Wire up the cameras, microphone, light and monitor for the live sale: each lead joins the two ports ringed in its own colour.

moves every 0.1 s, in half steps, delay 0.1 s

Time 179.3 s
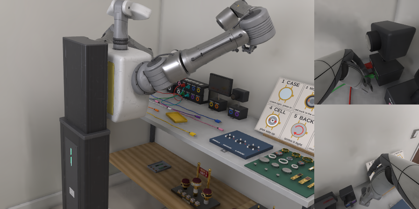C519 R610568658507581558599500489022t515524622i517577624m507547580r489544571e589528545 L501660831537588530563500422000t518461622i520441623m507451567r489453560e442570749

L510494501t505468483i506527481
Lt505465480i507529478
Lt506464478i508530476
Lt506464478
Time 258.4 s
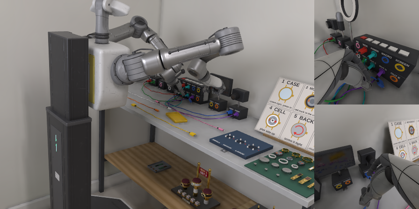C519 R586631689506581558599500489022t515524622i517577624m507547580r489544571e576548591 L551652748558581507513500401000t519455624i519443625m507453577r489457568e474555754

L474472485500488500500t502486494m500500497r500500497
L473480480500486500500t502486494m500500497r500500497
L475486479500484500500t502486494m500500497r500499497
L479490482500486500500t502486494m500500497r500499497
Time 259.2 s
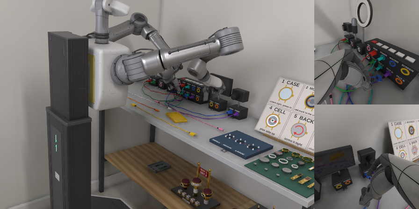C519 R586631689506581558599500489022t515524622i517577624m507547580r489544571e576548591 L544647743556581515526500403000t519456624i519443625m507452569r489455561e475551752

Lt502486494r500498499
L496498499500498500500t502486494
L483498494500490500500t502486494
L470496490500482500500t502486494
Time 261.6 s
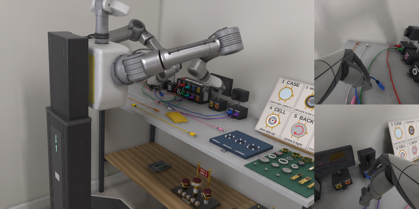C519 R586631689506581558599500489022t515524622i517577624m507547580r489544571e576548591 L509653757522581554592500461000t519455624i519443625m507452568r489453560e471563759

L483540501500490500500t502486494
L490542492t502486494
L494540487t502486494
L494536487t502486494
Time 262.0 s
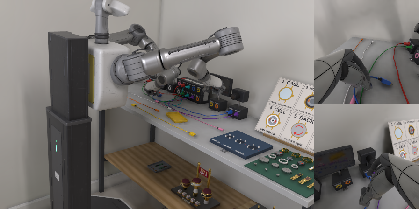C519 R586631689506581558599500489022t515524622i517577624m507547580r489544571e576548591 L507662756520581555594500466000t519455624i519443625m507452568r489453560e473570759

L494522492t502486494
Lt502486494
Lt502486494
Lt502486493
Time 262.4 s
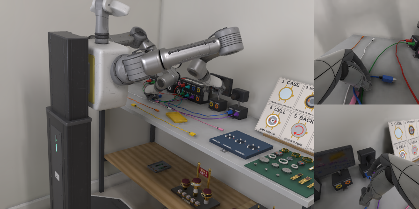C519 R586631689506581558599500489022t515524622i517577624m507547580r489544571e576548591 L506665755520581555594500466000t519455624i519443625m507452568r489453560e474572759

Lt502486493
Lt502486494
Lt501490495i502510493m500500501r500501501
Lt499503498i500497497m499500504r500502505
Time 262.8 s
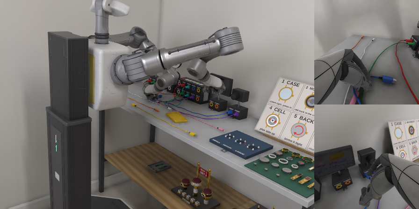C519 R586631689506581558599500489022t515524622i517577624m507547580r489544571e576548591 L507665755520582554594500466000t519455624i519443625m507452568r489453560e474572759

Lt497515498i498486498m499501509r500503510
Lt497517499i498483499m500501506
Lt498514500m500500503r500501506
Lm500500502
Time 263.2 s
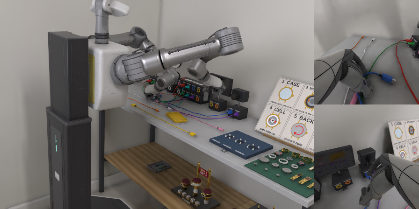C519 R586631689506581558599500489022t515524622i517577624m507547580r489544571e576548591 L507665755520582554594500465016t516472622i517426623m507453576r489457571e474572759

Lm500500505
hold
hold
hold
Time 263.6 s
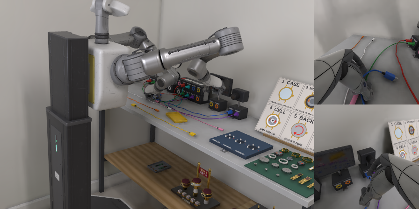C519 R586631689506581558599500489022t515524622i517577624m507547580r489544571e576548591 L507665755520582554594500465018t516473622i517425623m507453580r489457571e474572759

hold
hold
L498486499
L498470499
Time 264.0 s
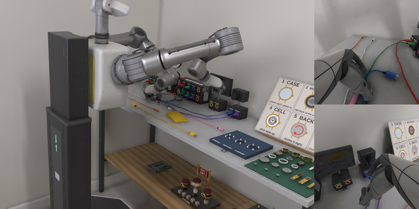C519 R586631689506581558599500489022t515524622i517577624m507547580r489544571e576548591 L507664755520582554594500465018t516473622i517425623m507453581r489457571e474571759

L499464502501494498500e499470496
L501470503500488500500e504478493
L505480504500482500500e510482489
L504490506500480500500e512494489
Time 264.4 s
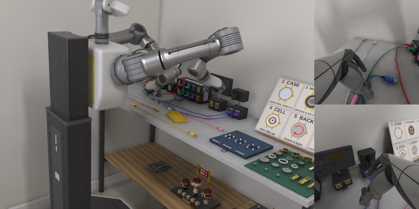C519 R586631689506581558599500489022t515524622i517577624m507547580r489544571e576548591 L507658756516581556596500473018t516473622i517425623m507453581r489457571e474566758

L505494504500480500500e509500492
L503494503500482500500
hold
L497496501500496500500
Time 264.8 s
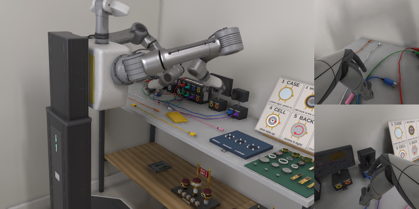C519 R586631689506581558599500489022t515524622i517577624m507547580r489544571e576548591 L508657757509581557599500484018t516473622i517425623m507453581r489457571e475566757

hold
hold
hold
hold
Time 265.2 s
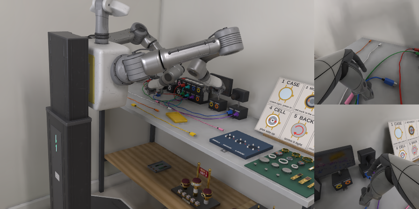C519 R586631689506581558599500489022t515524622i517577624m507547580r489544571e576548591 L508657757509581557599500485018t516473622i517425623m507453581r489457571e475566757

hold
hold
hold
hold
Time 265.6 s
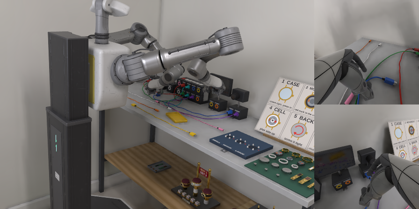C519 R586631689506581558599500489022t515524622i517577624m507547580r489544571e576548591 L508657757509581557599500485018t516473622i517425623m507453581r489457571e475566757

hold
hold
hold
hold
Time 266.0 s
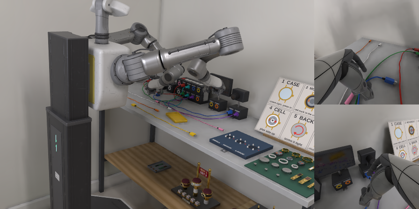C519 R586631689506581558599500489022t515524622i517577624m507547580r489544571e576548591 L508657757509581557599500485018t516473622i517425623m507453581r489457571e475566757

hold
hold
hold
hold
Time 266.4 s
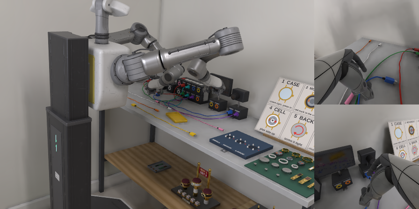C519 R586631689506581558599500489022t515524622i517577624m507547580r489544571e576548591 L508657757509581557599500485018t516473622i517425623m507453581r489457571e475566757

hold
hold
hold
hold
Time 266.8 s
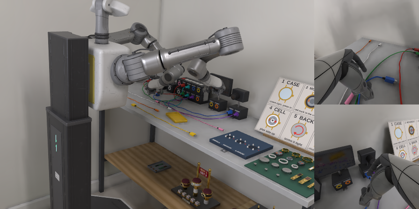C519 R586631689506581558599500489022t515524622i517577624m507547580r489544571e576548591 L508657757509581557599500485018t516473622i517425623m507453581r489457571e475566757

hold
hold
hold
R510498484 L496500505500508500500
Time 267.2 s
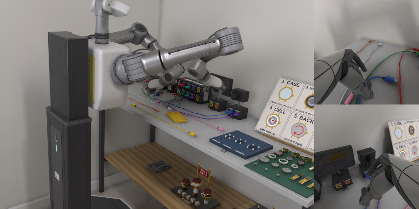C519 R586631689506581558599500489022t515524622i517577624m507547580r489544571e576548591 L508657757509581557599500485018t516473622i517425623m507453581r489457571e475566757

R524498466 L496500511500516500500
R536496449e495498446 L493498515500524500500
R544496439e492496436 L492496516501528498500
R547496438 L492498518501532498500
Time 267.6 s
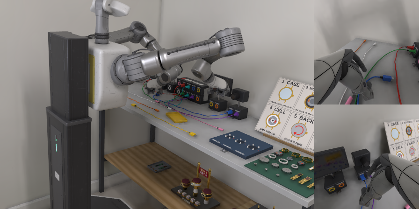C519 R593631680506581558599500489022t515524622i517577624m507547580r489544571e574547580 L507657760518581555595500470018t516473622i517425623m507453581r489457571e473563758

R543498441 L494498519500532500500
R535498453 L494498519500530500500
R524498466 L493498521500530500500
R510496482 L491500520500530500500
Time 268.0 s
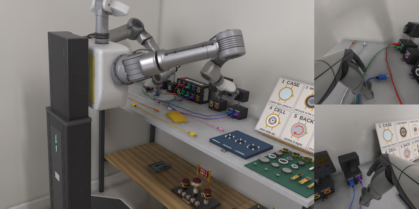C519 R601631670506581558599501489022t515524622i517577624m507547580r489544571e572548568 L507657763530581550586500448018t516473622i517425623m507453581r489457571e468559761

R501496496 L491498520500528500500
L492498516500524500500
L494498511500518500500
L496500505
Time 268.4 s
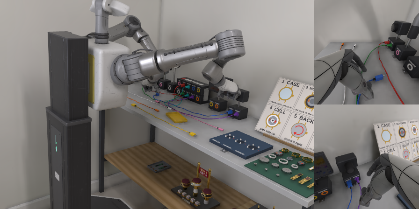C519 R602631669506581558599500489022t515524622i517577624m507547580r489544571e572548567 L506657767538582544575500434018t516473622i517425623m507453581r489457571e464556763

hold
hold
hold
hold
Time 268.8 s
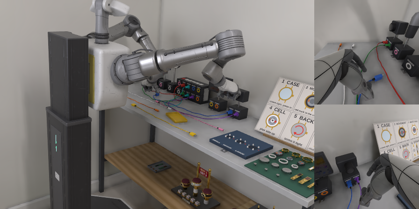C519 R602631669506581558599500489022t515524622i517577624m507547580r489544571e572548567 L506657767539581543575500433018t516473622i517425623m507453581r489457571e464556763

hold
L498500506499500497500t500499500i500501500
L501500511496498494500t501495500i501504500
L502500513494496492500
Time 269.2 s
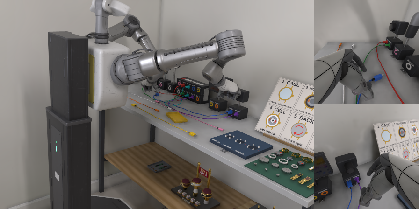C519 R602631669506581558599500489022t515524622i517577624m507547580r489544571e572548567 L507657768540581542575498434016t516472622i518426623m507453581r489457571e462556764

L502500513496496492500i500504500
L502502513496498494500t501496500i500504500
L502500513496496494500t500499500i500501500m500500499
L502500513494496494500t500495499i501505498m500500498r500500498
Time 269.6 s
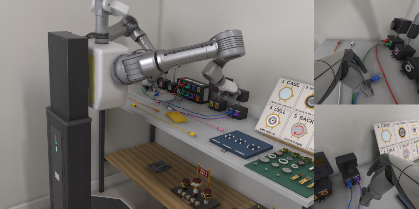C519 R602631669506581558599500489022t515524622i517577624m507547580r489544571e572548567 L508658771542581541577492436009t517467622i518431623m507453580r489457571e459556766

L500500513494498494500t500499500i500502500m499500500r500499500
L500500513496498494500t500497500i500503500m499500500r500500499
L502502513496496492500t500501501i500499501m500500501r500500501
L502502513496496492500t500498500i500502500
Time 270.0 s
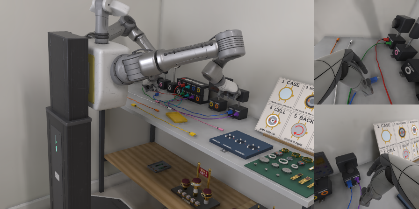C519 R602631669506581558599500489022t515524622i517577624m507547580r489544571e572548567 L509658773545580539578486438005t517465622i519433623m506453580r489456571e456557768

L502500513494496492500t500501500i500500501
L502500513494496494500t500501500
L500502513496496494500
L499508508498498495500
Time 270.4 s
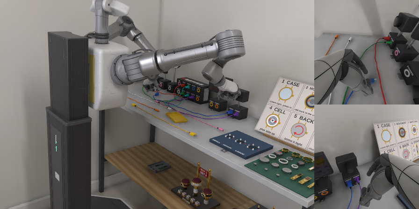C519 R602631669506581558599500489022t515524622i517577624m507547580r489544571e572548567 L509659776548580537579480441006t517465622i519433624m507453580r489456571e453557769

L500512506498498495500
L501516504
L499516502
L498510499
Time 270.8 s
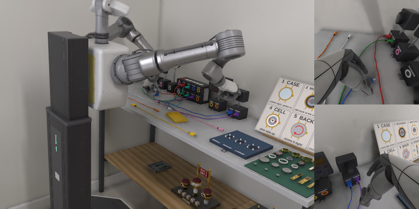C519 R602631669506581558599500489022t515524622i517577624m507547580r489544571e572548567 L510662777549579537579478442006t517466622i519433624m507453580r489456571e453560770

hold
L499504496t500500501
L504504495
L507504492
L507506492t500502502
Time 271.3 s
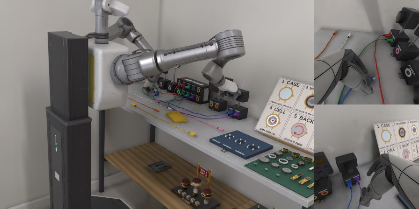C519 R602631669506581558599500489022t515524622i517577624m507547580r489544571e572548567 L511662777549579537579478442004t517464621i519433624m507453580r489456571e453560770

L504506493t499503502
Lt499503502
L498508499
L498506499
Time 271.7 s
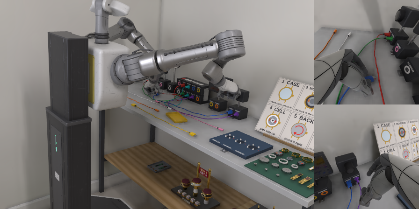C519 R602631669506581558599500489022t515524622i517577624m507547580r489544571e572548567 L512663776549579537579478442008t517467623i519433624m507453580r489456571e455561769

L498506499
L498504499t500499500
L498504499t500499499
hold
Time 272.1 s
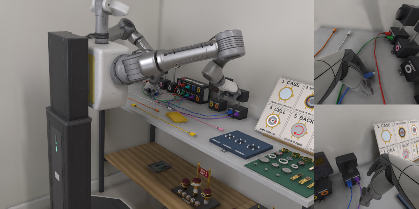C519 R602631669506581558599500489022t515524622i517577624m507547580r489544571e572548567 L512665776549579537579478442008t517467623i519433624m507453580r489456571e455562769

L501500496501500503500
L504498495503500503500
L504500495504500506500
L501500498508500509500
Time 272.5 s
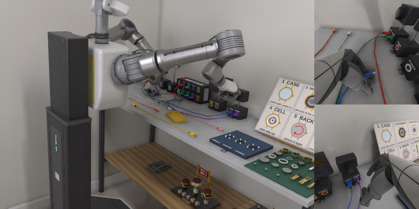C519 R602631669506581558599500489022t515524622i517577624m507547580r489544571e572548567 L513665775548579538579480442007t517466622i519433624m507453580r489456571e458563768

L501500498509500511500
L501500498509500511500
L499502497507500511500e529506484
L498502499507500511500
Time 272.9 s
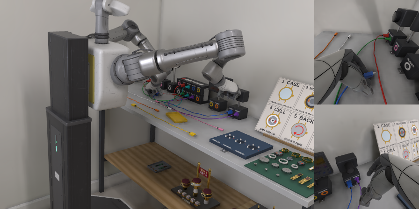C519 R602631669506581558599500489022t515524622i517577624m507547580r489544571e572548567 L513665775541581542580490441007t517466622i519433624m507453580r489456571e463564765

L500502500509500511500
L499502497509500510500
L498502499504500506500
hold
